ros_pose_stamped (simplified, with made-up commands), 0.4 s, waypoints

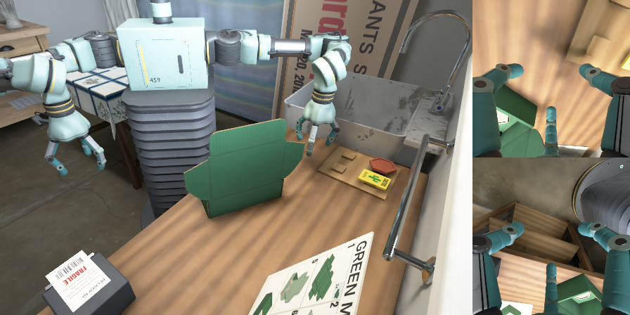R 423 -201 918, 0 0 -100, -64 77 0, 85, tips 0 -51 146, 44 25 147, -44 25 147. L 336 468 884, 0 -1 -100, -4 100 -1, 88, tips 0 52 147, 45 -26 146, -45 -26 147. Base. Camera 1028 166 1362, -80 6 -60, 8 100 0
right_pose: {position: {x: 0.4229, y: -0.2011, z: 0.9178}, orientation: {x: -0.342, y: 0.940, z: 0.000, w: 0.002}}
right_gripper: {position: 0.0850}
right_thumb: {thumb_x: 0.0000, thumb_y: -0.0506, thumb_z: 0.1464}
right_index: {index_x: 0.0435, index_y: 0.0254, index_z: 0.1467}
right_middle: {middle_x: -0.0437, middle_y: 0.0253, middle_z: 0.1468}
left_pose: {position: {x: 0.3359, y: 0.4675, z: 0.8840}, orientation: {x: 0.019, y: -1.000, z: 0.004, w: 0.001}}
left_gripper: {position: 0.0879}
left_thumb: {thumb_x: 0.0000, thumb_y: 0.0519, thumb_z: 0.1467}
left_index: {index_x: 0.0449, index_y: -0.0258, index_z: 0.1465}
left_middle: {middle_x: -0.0451, middle_y: -0.0261, middle_z: 0.1466}
base: {forward: 0.0000, left: 0.0000, turn_left: 0.000}

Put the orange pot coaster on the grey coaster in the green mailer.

right_gripper: {position: 0.0859}
right_thumb: {thumb_x: 0.0000, thumb_y: -0.0509, thumb_z: 0.1464}
right_index: {index_x: 0.0445, index_y: 0.0259, index_z: 0.1468}
right_middle: {middle_x: -0.0446, middle_y: 0.0258, middle_z: 0.1468}
left_pose: {position: {x: 0.3565, y: 0.6636, z: 0.8709}, orientation: {x: 0.300, y: -0.954, z: -0.001, w: -0.002}}
left_gripper: {position: 0.0890}
left_thumb: {thumb_x: 0.0000, thumb_y: 0.0517, thumb_z: 0.1466}
left_index: {index_x: 0.0449, index_y: -0.0259, index_z: 0.1465}
left_middle: {middle_x: -0.0455, middle_y: -0.0262, middle_z: 0.1466}
